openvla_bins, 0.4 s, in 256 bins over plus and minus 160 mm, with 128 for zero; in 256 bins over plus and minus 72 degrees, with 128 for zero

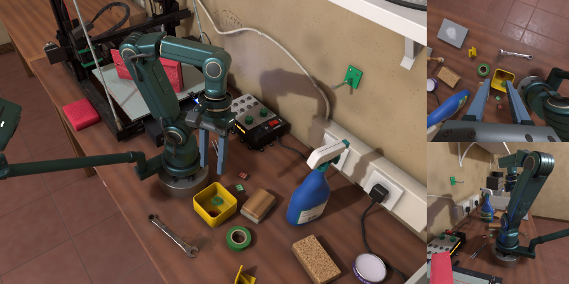R -2 52 790, -3 85 52, -81 -33 48, 36. Camera 821, 0 -69 -72

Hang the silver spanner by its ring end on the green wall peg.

90 170 148 138 183 163 114
